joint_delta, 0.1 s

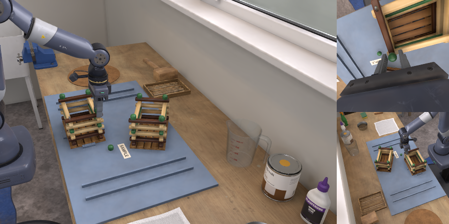R joints 3 21 98 0 66 -3, 431 -20 142, -9 0 -100, 0 100 0, 33. Torso joints 531. Base. Camera 237 -1071 794, 36 77 -53, 91 -41 2

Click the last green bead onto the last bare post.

R501490494501514491507 B500500500
